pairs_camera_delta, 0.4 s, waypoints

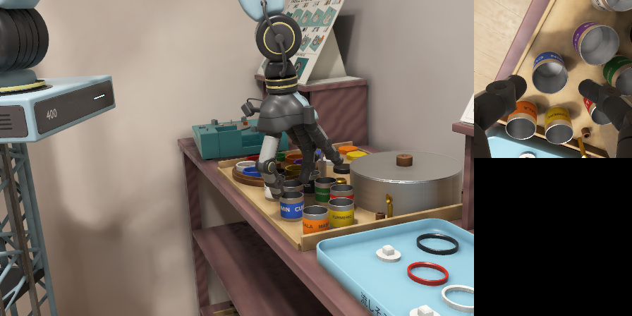R 106 42 1015, 12 94 31, 69 -30 65, 58, tips 0 -42 176, 30 119 162, 0 40 178, -30 119 162. Camera 402, -7 -96 -26

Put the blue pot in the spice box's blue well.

position x=+2 y=+23 z=+5 rotation rx=-0.1 ry=-0.1 rz=-0.1 grip=+1 thumb thumb_x=+0 thumb_y=+1 thumb_z=+0 index index_x=+0 index_y=+6 index_z=-6 middle middle_x=+0 middle_y=-1 middle_z=+0 ring ring_x=+0 ring_y=+6 ring_z=-6
